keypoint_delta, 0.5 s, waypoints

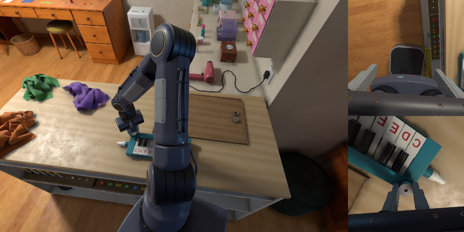R -192 694 444, 0 100 0, -87 0 -49, 24. L -391 361 33, 0 100 0, 37 0 93, 110. Base. Head -68 52. Camera 1535, 0 79 62, 100 0 0

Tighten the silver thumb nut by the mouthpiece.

R499500499493499456508500546 L500500499500500501500500501
